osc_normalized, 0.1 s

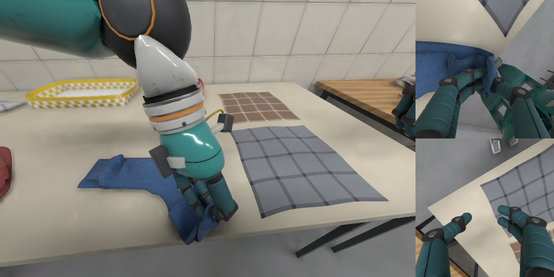R 367 -355 927, 0 -1 -100, 33 94 -1, 45, tips 0 -32 146, 12 30 147, -12 30 147. L 286 -5 827, -24 -23 -94, -67 -66 34, 0, tips 0 8 145, 12 -6 144, -12 -6 145. Base. Head 0 40. Camera 193 0 1050, 77 0 -64, 0 -100 0

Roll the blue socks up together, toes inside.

[0.000, 0.000, 0.000, 0.000, 0.000, 0.000, 0.29, 0.000, 0.000, 0.000, 0.000, 0.000, 0.000, 0.000, 0.000, 0.000, 0.022, 0.014, -0.011, -0.038, 0.040, 0.000, 1.00, 0.000, 0.000, 0.000, 0.000, 0.000, 0.000, 0.000, 0.000, 0.000, 0.000, 0.000, 0.000, 0.000, 0.000]
